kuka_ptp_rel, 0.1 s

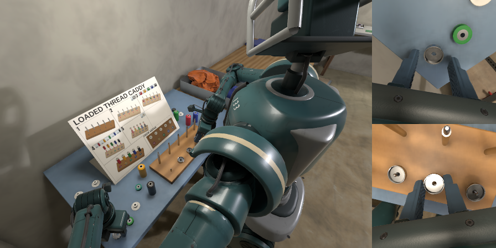R joints 69 35 -95 138 49 -87 79, 303 -67 61, 27 13 -95, 41 -91 -1, 28. L joints 74 93 -99 122 77 -68 -24, 298 411 29, 0 0 -100, -82 -57 0, 44. Torso joints 400. Base. Camera 13 424 656, 44 -60 -67, -81 -59 0

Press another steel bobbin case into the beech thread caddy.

R: PTP_REL {A1 -0.47, A2 -0.07, A3 -0.41, A4 -0.30, A5 -0.76, A6 0.26, A7 -0.03}
R: GRIP(17.1)
L: PTP_REL {A1 -0.14, A2 -0.09, A3 -0.10, A4 -0.10, A5 -0.12, A6 0.21, A7 0.04}
